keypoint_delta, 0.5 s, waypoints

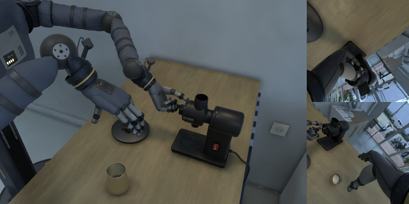R -86 430 465, 0 100 0, 99 0 -16, 96, tips 15 -12 123, 21 106 124, 4 106 125, -13 107 122, -28 104 102. L 120 553 706, 92 1 -39, -1 -100 -5, 9, tips 16 -30 125, 15 -62 126, 7 -44 68, -10 -41 61, -21 -39 56. Base. Camera 717, 1 61 79, 100 -1 0

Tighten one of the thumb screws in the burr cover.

R500499499 L500500501507510514493490482t500499500i500500500m500500504r500500503l500500504 B500500500
